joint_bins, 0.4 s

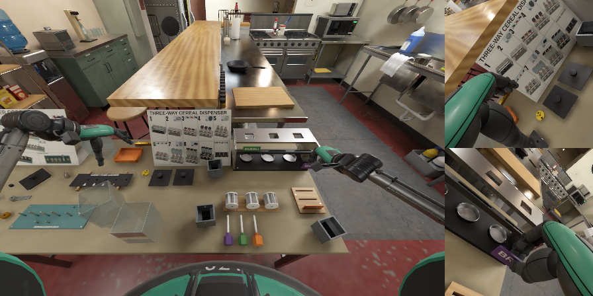R joints -9 66 -10 112 25 -42 42, 471 -383 967, 21 -9 -97, 98 -2 21, 0, tips 16 39 124, 24 54 125, 7 53 126, -10 42 56, -22 41 51. L joints 6 50 12 106 65 -79 -19, 454 385 1065, 1 1 -100, -90 43 0, 96, tips 15 12 123, 21 -106 124, 4 -106 125, -13 -107 122, -28 -104 102. Torso joints 398. Base. Head 0 45. Camera 87 0 1458, 70 0 -71, 0 -100 0

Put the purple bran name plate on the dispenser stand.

173 96 111 109 92 124 118 0 128 128 128 128 128 128 128 128 128 128 128 128 128 128 128 128 128 128 128 128 128 128 255 128 128 128 128 128 128 128 128 128 128 128 128 128 128 128 128 128 128 128 128 128
